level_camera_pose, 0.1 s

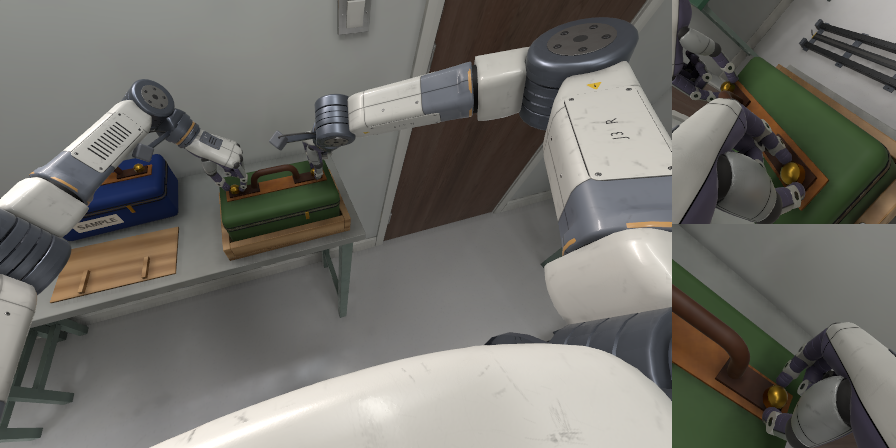R -53 475 517, 0 100 0, -35 0 94, 12, tips 15 28 124, 15 66 125, 6 44 74, -10 40 66, -21 39 60. L -244 474 458, 0 100 -1, -100 0 1, 10, tips 15 -29 124, 16 -64 125, 7 -44 64, -9 -42 56, -22 -41 51. Base. Camera 633, 0 81 59, 100 0 0
R487619379500600500465500594012t500500500i500500500m500500500r500500500l500500500 L439618364500600499400500501010t500500500i500500500m500500500r500500500l500500500 B500500500

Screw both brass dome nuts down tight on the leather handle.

R487619379500600500504500600007t500503500i500497500 L439618364500600500406500465015t500503500i500496500r500501500l501500500
